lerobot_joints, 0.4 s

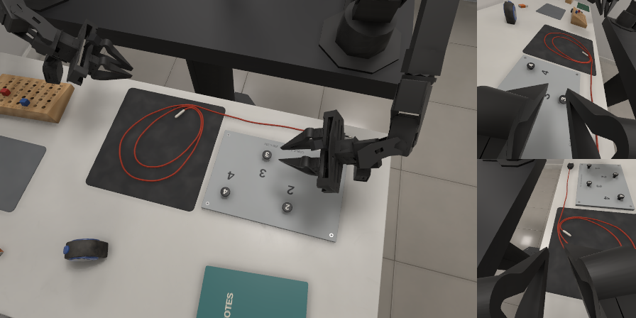R joints 41 24 93 52 51 78, 362 -36 931, -15 69 -71, 93 35 14, 20. L joints -6 21 109 61 70 55, 462 346 911, 5 -82 -57, -100 -7 1, 24. Camera 707 329 1467, -35 -12 -93, -26 97 -3
{"right_j1.pos": 41.4, "right_j2.pos": 23.9, "right_j3.pos": 92.8, "right_j4.pos": 52.1, "right_j5.pos": 51.5, "right_j6.pos": 78.1, "right_grip.pos": 31, "left_j1.pos": -6.3, "left_j2.pos": 21.0, "left_j3.pos": 108.8, "left_j4.pos": 60.6, "left_j5.pos": 70.3, "left_j6.pos": 55.1, "left_grip.pos": 37}

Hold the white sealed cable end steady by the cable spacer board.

{"right_j1.pos": 44.0, "right_j2.pos": 48.9, "right_j3.pos": 52.7, "right_j4.pos": 40.2, "right_j5.pos": 75.7, "right_j6.pos": 83.0, "right_grip.pos": 31, "left_j1.pos": -4.2, "left_j2.pos": 27.4, "left_j3.pos": 101.4, "left_j4.pos": 56.1, "left_j5.pos": 69.5, "left_j6.pos": 58.9, "left_grip.pos": 37}
